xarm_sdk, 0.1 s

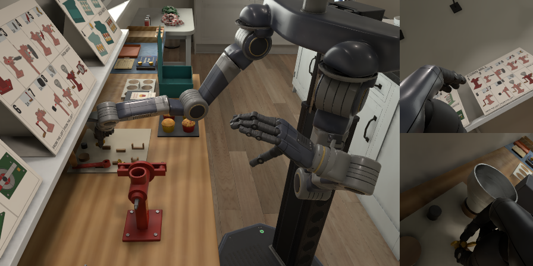R 615 -388 44, 11 -9 -99, -5 -99 9, 2, tips 15 34 124, 16 58 125, 7 44 69, -10 40 61, -21 40 55. L 344 232 381, 71 -58 -40, -34 21 -92, 96, tips 15 12 123, 21 -106 124, 4 -106 125, -13 -107 122, -28 -104 102. Base. Camera 670 742 781, -33 -78 -54, -93 37 2
right.set_servo_cartesian([614.9, -387.6, 44.4, 175.0, -6.7, -2.4])
right.set_gripper_position(20)
right.move_thumb(15.2, 33.7, 123.7)
right.move_index(16.1, 58.4, 124.9)
right.move_middle(6.7, 43.6, 69.0)
right.move_ring(-9.6, 40.1, 60.7)
right.move_little(-20.7, 39.8, 55.3)
left.set_servo_cartesian([343.8, 232.2, 381.5, -113.4, -3.1, -128.2])
left.set_gripper_position(850)
left.move_thumb(15.0, 12.0, 123.1)
left.move_index(21.1, -105.7, 124.2)
left.move_middle(4.0, -106.2, 125.3)
left.move_ring(-12.5, -106.9, 121.5)
left.move_little(-28.1, -104.4, 102.2)
base.move(0.0, 0.0, 0.0)

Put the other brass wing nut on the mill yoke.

right.set_servo_cartesian([597.9, -351.1, 60.9, 178.7, -12.6, 1.1])
right.set_gripper_position(2)
right.move_thumb(17.3, 49.2, 118.4)
right.move_index(18.7, 42.7, 118.7)
right.move_middle(6.7, 43.5, 66.5)
right.move_ring(-9.6, 40.6, 58.2)
right.move_little(-20.8, 39.7, 53.8)
left.set_servo_cartesian([342.7, 233.1, 381.6, -113.4, -3.0, -128.2])
